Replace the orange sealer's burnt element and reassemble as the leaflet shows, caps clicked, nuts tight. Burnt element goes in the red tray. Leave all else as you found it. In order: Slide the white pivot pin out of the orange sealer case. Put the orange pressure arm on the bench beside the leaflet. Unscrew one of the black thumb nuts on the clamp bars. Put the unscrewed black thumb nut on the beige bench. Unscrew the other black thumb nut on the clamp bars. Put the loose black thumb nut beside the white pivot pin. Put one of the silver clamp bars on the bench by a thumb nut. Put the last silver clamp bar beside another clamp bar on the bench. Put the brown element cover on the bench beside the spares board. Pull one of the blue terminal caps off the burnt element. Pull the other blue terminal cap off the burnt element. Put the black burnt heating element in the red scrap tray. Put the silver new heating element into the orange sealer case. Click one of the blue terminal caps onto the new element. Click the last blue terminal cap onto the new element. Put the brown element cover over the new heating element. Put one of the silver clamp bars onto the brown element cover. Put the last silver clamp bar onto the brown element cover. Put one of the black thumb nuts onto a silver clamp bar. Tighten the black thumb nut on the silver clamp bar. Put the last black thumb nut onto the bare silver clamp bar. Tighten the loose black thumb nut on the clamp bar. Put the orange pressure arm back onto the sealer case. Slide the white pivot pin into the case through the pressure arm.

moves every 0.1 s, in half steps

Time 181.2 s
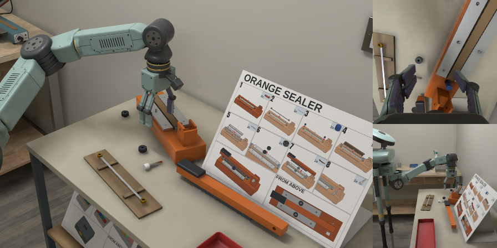C532 R481669534500600499569501572084e397634555

R533508525502532500500
R532510523502532500500
R531510525502532500500
R526508520500528498500
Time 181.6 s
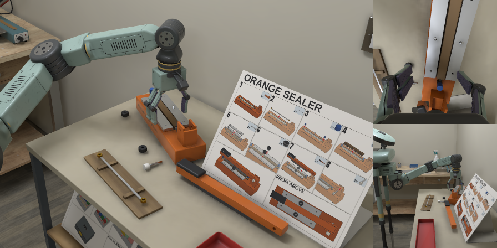C532 R488671540499600500586501551097e403637553

R522504516500522498500
R515504513502516500500
R511504509502510500500
hold
